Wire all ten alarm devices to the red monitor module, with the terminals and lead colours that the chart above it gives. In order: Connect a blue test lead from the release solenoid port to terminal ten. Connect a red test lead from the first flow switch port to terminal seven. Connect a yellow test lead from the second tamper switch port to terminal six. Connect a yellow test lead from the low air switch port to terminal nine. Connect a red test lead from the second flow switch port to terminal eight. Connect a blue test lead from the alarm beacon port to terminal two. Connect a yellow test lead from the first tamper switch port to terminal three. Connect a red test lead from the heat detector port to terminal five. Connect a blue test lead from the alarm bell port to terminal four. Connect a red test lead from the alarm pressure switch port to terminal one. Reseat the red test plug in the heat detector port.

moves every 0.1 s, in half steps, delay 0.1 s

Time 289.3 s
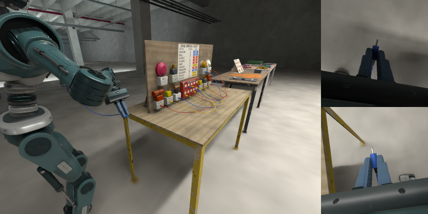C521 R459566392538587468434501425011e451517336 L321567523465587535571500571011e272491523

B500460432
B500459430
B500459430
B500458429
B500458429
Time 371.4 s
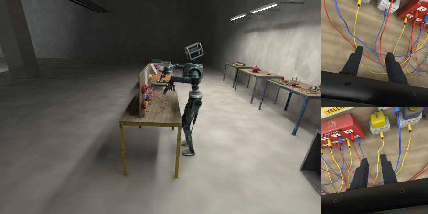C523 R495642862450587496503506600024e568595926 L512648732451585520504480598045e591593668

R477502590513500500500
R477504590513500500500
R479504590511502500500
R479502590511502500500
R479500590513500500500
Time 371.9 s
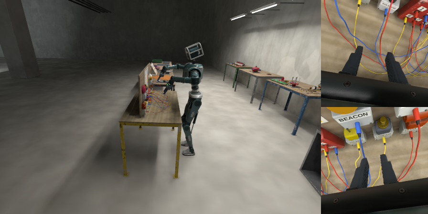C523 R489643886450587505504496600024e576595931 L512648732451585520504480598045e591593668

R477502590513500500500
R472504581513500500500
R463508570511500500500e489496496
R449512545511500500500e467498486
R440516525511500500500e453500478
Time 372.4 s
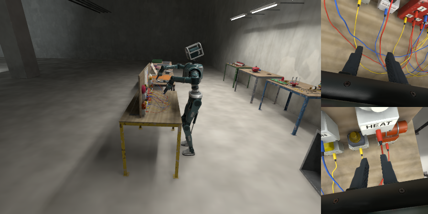C523 R481644907451586514503486599024e576595930 L512648732451585520504480598045e591593668

R448516508508500501500
R465510502506500500500
R485504501
hold
hold
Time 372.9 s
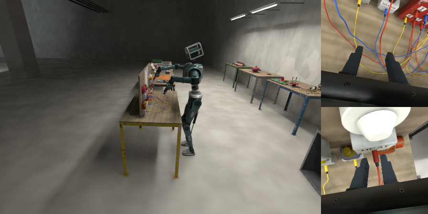C523 R472647908451585518503481598024e569595927 L512648732451585520504480598045e591593668

hold
R497506501500502500496
R495514502
R492520504
R492524504
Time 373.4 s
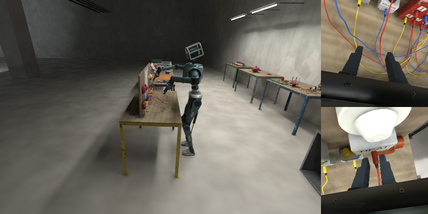C523 R471649909451585519504481598020e568596926 L512648732451585520504480598045e591593668

R494522504499500502500
R496516505
R499508504
hold
hold
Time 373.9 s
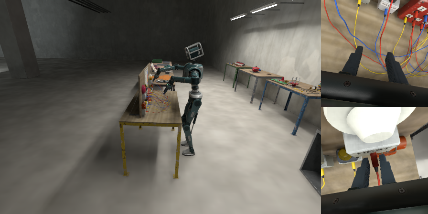C523 R470652910450585519504481598020e568597926 L512648732451585520504480598045e591593668

R500500500500500500480
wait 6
R498500499
hold
hold
R501500498
hold
hold
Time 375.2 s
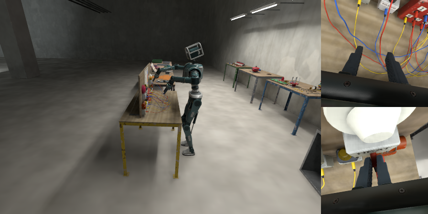C523 R470652910450585519505481598011e568597926 L512648732451585520504480598045e591593668

hold
R496500499
R490500498499498502500
R483500500
R477500500500498504500
hold
R481500499
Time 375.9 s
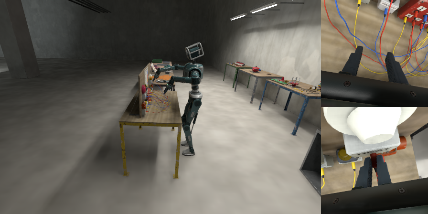C523 R469652910450585519504481598011e567598925 L512648732451585520504480598045e591593668

hold
hold
R494502500499500502500
R501502498500500500500
R503502499
hold
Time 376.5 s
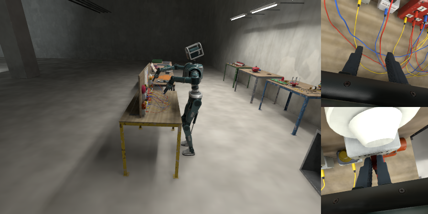C523 R469652910450585519504480598011e567597926 L512648732451585520504480598045e591593668

hold
R501502498498500499513
hold
hold
hold
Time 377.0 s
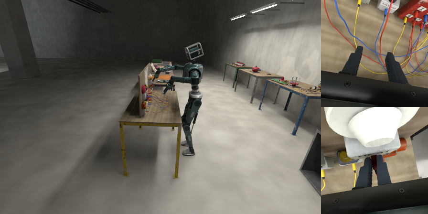C523 R469652910450584519505481598011e567597926 L512648732451585520504480598045e591593668

hold
hold
hold
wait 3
R503494499
R507488498500500500521
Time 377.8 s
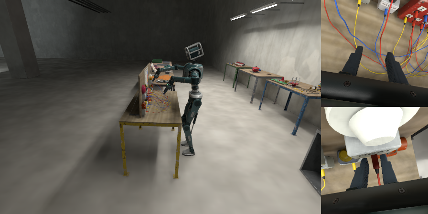C523 R469652909450585518504481598024e567597926 L512648732451585520504480598045e591593668

R520482497
R539480499
R565484503
R586492509
R600496512500502500500
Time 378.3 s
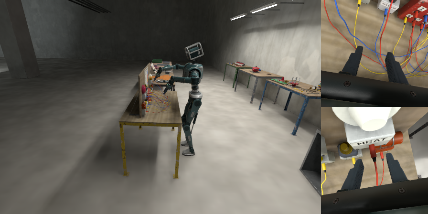C523 R479648910450585519504481598045e578596931 L512648732451585520504480598045e591593668

R604498513
R606500514
R606502514
R602500512
R592500511
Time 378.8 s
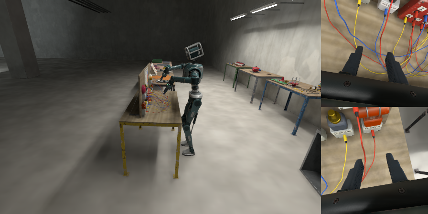C523 R506648913450584519505481598045e604594937 L512648732451585520504480598045e591593668

R569500509
R545500506
R520500503
R506502502500502500500
hold
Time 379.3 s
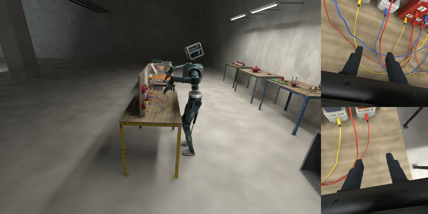C523 R520647915450584519505481598045e615592937 L512648732451585520504480598045e591593668

R500500500
R498498499500500500479
R492490499
R479482499
R461472496
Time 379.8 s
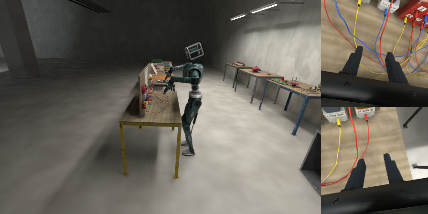C523 R519646915450584520506481598027e613593937 L512648732451585520504480598045e591593668

R443468494501500498500
R427478490
R418494485
R413502481500498500500e411502488
R411506480e410500484
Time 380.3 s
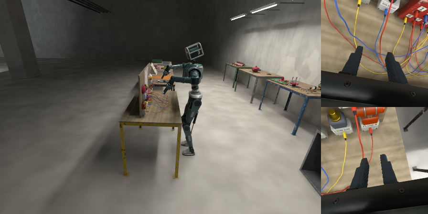C523 R501641912451585520506481598024e593594936 L512648732451585520504480598045e591593668

R410510484e414498479
R411514486e422504475
R415514492500498500500
R422518497
R441516499
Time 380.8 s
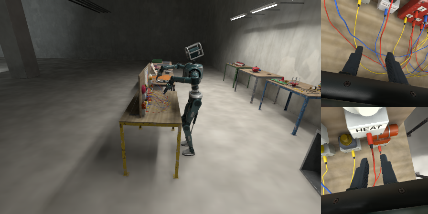C523 R479644908451585519504481598024e573595929 L512648732451585520504480598045e591594668

R461512501
R482506502
R496502500
hold
hold
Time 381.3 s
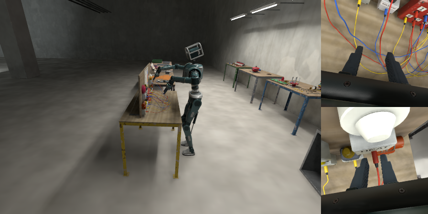C523 R471647908451585519504481598024e569596927 L512648732451585520504480598045e591594668

R499506502500500500496
R496514505
R493520506
R492524504
R494522504
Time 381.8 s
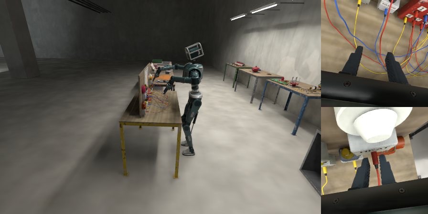C523 R471650909451585518504481598020e568597926 L512648732451585520504480598045e591594668

R494516504
R497508503
hold
hold
R500500500500500500480
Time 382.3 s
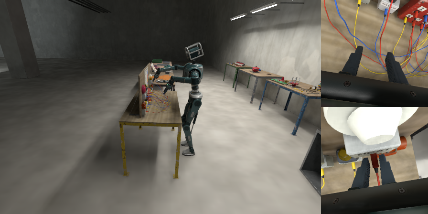C523 R470652910451585518504481598020e567598926 L512648732451585520504480598045e591594668

hold
hold
hold
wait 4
R507500498500500496500
R511498498500500494500
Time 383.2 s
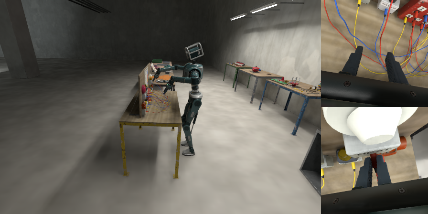C523 R470652910451585519504481598011e567598926 L512648732451585520504480598045e591594668

R520500497500502494500
R529500498 L503498499
R533500497500500496500
R531502497
R522500499
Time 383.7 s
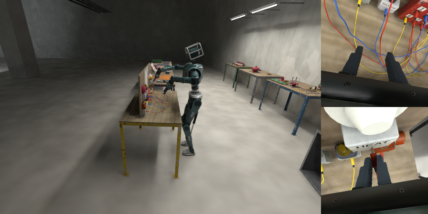C523 R475652909454587519504481598011e570597927 L512648732451585520504480598045e591594668

R515502501
R509500499
hold
R500500500
hold
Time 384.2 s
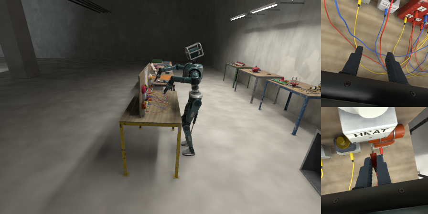C523 R477652909454587519504481598011e572597928 L512648732451585520504480598045e591594668

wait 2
R491498501
R483496500499500502500
R478496501
R478498501
R480500501
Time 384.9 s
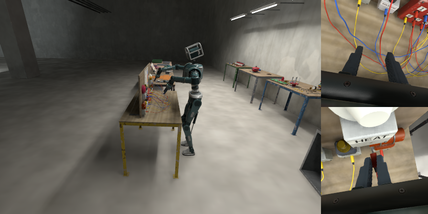C523 R474652909453586519504481598011e569597927 L512648732451585520504480598045e591594668

R485500501
R491500501
hold
hold
hold
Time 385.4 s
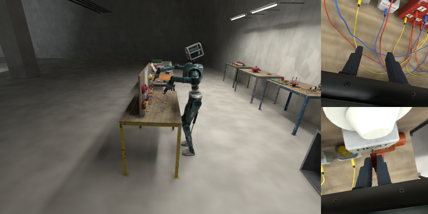C523 R472652910454587519504481598011e568597926 L512648732451585520504480598045e591594668

R487500500501500503500
R478500501500500504500
R474500501500498504500
R470498501500498506500
R474498501
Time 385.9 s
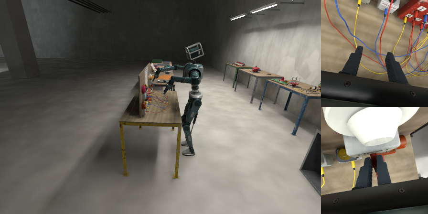C523 R469652910453586519504481598012e565598925 L512648732451585520504480598045e591594668

hold
hold
R496502500501500503500
R502502501500500500500
R504502500501500498500
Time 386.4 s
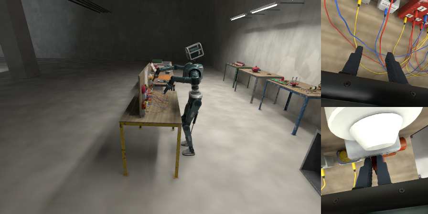C523 R468652910452586519504481598011e565598925 L512648732451585520504480598045e591594668

hold
hold
R503502499499500497513
hold
R502500501500500500500
